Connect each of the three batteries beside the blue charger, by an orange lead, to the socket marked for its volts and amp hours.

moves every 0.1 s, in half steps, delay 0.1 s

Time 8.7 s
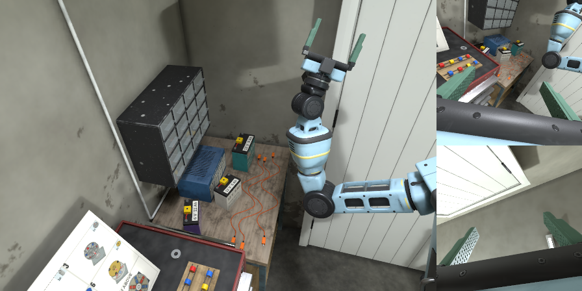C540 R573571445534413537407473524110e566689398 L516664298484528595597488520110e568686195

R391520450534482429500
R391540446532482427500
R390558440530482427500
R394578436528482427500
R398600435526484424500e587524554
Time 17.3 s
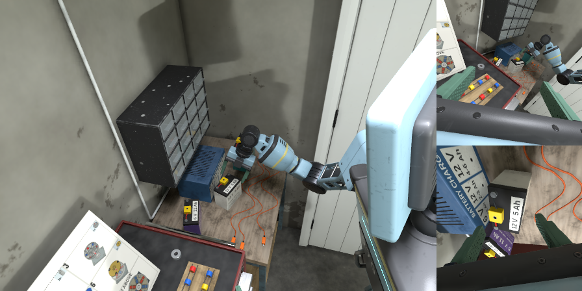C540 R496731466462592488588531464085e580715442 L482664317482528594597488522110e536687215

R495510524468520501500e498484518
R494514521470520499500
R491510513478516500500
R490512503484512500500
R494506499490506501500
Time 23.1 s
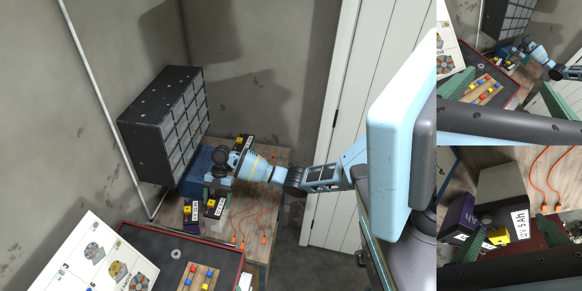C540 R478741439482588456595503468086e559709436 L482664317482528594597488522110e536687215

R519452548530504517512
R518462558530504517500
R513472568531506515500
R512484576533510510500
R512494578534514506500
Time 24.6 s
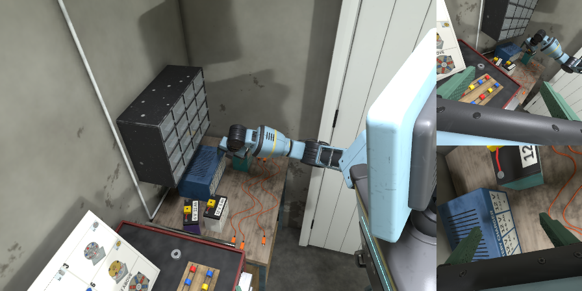C540 R496728496485589542589531466098e578697459 L482664317482528594597488522110e536687215

R544488561519506472500
R534492554517504474500
R520502542512504479500
R509506527507502487500
R503502510505500494500
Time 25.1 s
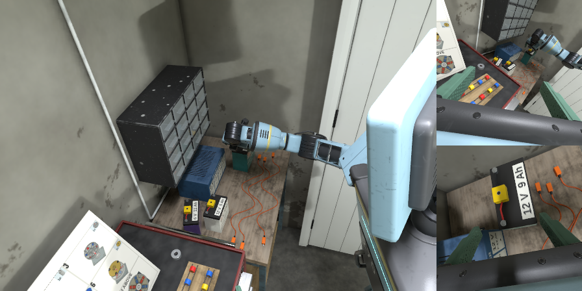C540 R506726511509582557593514465098e575691461 L482664317482528594597488522110e536687215

R500500502502500498500
hold
hold
R507512507497500494500
R515526514493502487500
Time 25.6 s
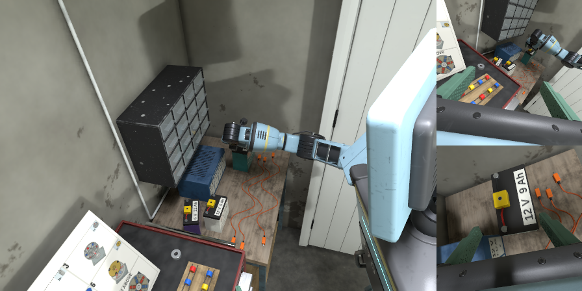C540 R506727513512580558593511465098e574691461 L482664317482528594597488522110e536687215

R516536520494502485500
R516538524495500487500
R513540526497500492500
R511540525
R510536523
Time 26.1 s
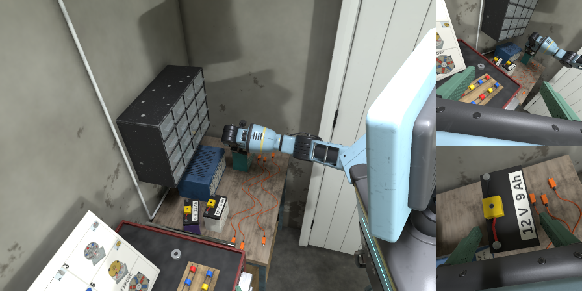C540 R510736519522581554593499463098e570691460 L482664317482528594597488522110e536687215

R508530519
R505516511
hold
hold
R500500500500500500460
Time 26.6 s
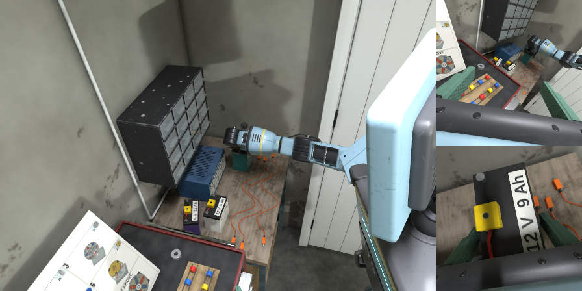C540 R512742523522581554593499463098e569692459 L482664317482528594597488522110e536687215

R500500500500500500460
R500500500500500500460
R500500500502500500460
R498500502502500500490
R498500500500500502490
R498500500500500502490
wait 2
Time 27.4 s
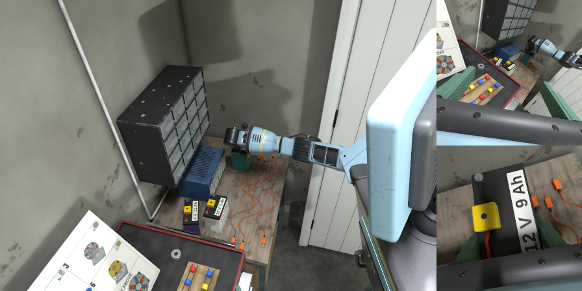C540 R512742523522581554593499463076e569692459 L482664317482528594597488522110e536687215

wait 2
R491502507
R484504514
R480504520
R480504520
R480504520
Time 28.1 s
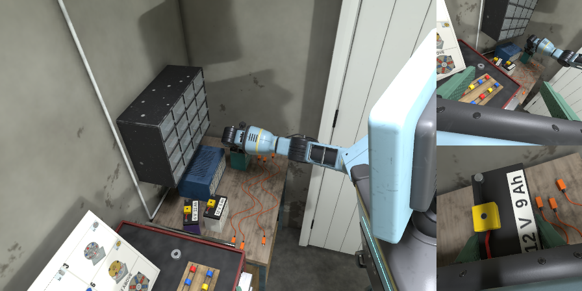C540 R510742525523581554593499462076e565690457 L482664317482528594597488522110e536687215

R480504518
R480506520
R480504518
R487504511
hold
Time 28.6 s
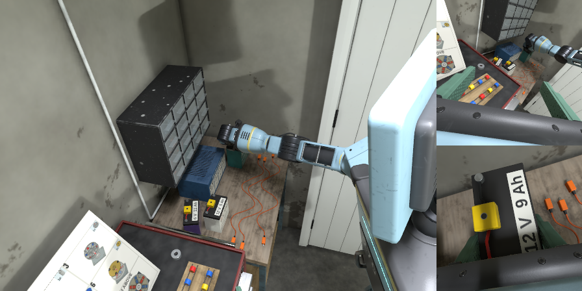C540 R506742530523581554593500462076e555685454 L482664317482528594597488522110e536687215

hold
hold
R496504504500498500522
hold
hold
R500500500
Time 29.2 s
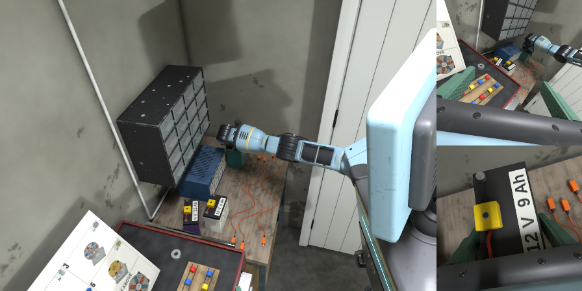C540 R505743530522581554593499463098e553684453 L482664317482528594597488522110e536687215

R500496498
R496480485
R491460475
R497444468
R514438467
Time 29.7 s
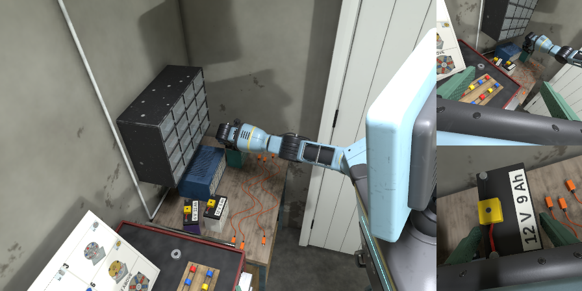C540 R504738527522581555593500463098e557686455 L482664317482528594597488522110e536687215

R549450479498500502500
R583468493496498502460
R597498500496498500460
R592526504496500500460
R576558506496500502460
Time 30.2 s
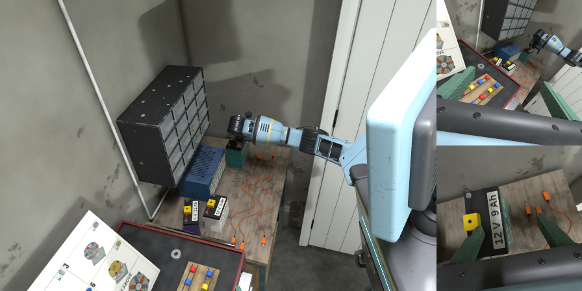C540 R519728522520582554594500465081e580687465 L482664317482528594597488522110e536687215

R556580506496498502462
R534592506
R515590508496500502500
R505576507
R499552506
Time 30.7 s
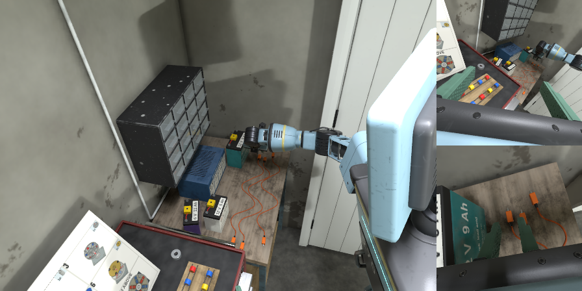C540 R532751524519584551594500466029e591693464 L482664317482528594597488522110e536687215

R500526504500498500500
R500508502
hold
hold
R499514506500500500494
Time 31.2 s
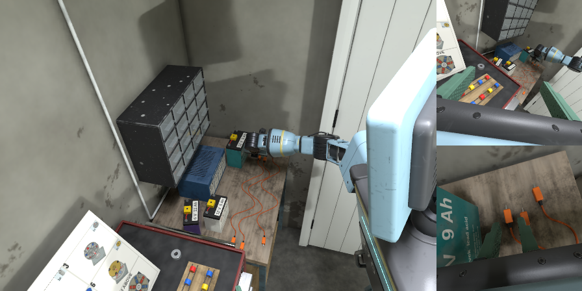C540 R532756525518584551594500466029e590694463 L482664317482528594597488522110e536687215

R500526514
R502528518500498500500
R502524518
R503520512
R501514506
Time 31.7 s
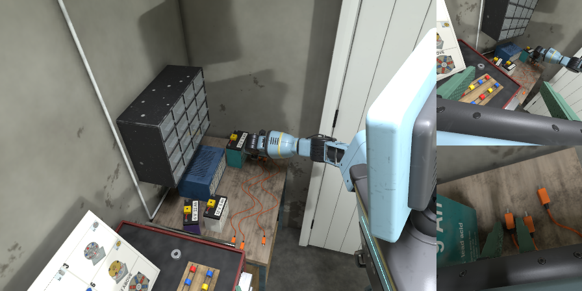C540 R533762528518584551594500467023e587696462 L482664317482528594597488522110e536687215

R502512502
R500512500
R500512502
R500512502
hold
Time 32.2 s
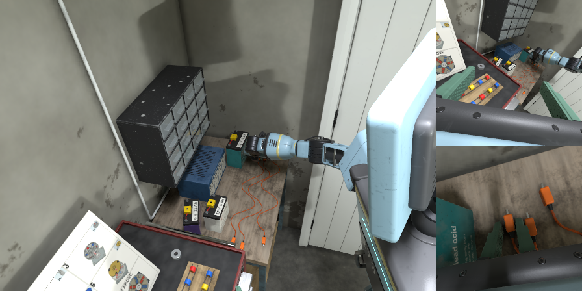C540 R533765529518584551594500467022e585697461 L482664317482528594597488522110e536687215

hold
hold
hold
R502508504
R502504504500500500478
hold
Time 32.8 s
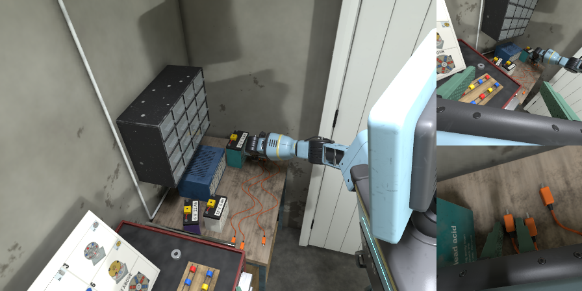C540 R533765529518584551594500467022e585697460 L482664317482528594597488522110e536687215

hold
hold
R500500500
R500484500500494500500
R500464496500488498500
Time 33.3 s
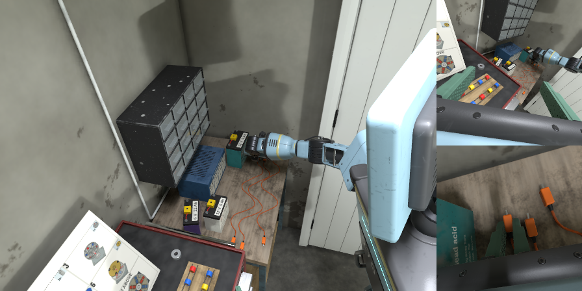C540 R533765529518584551595500468013e585697461 L482664317482528594597488522110e536687215

R498458486500478498500
R493464473502468496500
R488472464502462496500
R482478460500462496500
R478482459500462496500
